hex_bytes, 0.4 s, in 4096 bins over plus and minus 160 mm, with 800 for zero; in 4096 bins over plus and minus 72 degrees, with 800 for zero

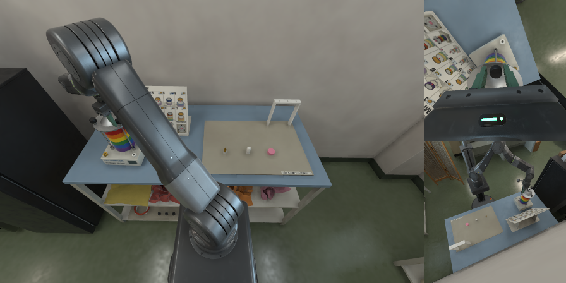R -429 534 584, 0 100 0, -44 0 -90, 37. Base. Head 1 49. Camera 1571, 0 76 65, 100 0 0

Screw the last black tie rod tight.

7FD8018027FC7FC2ECA8B800800800800800
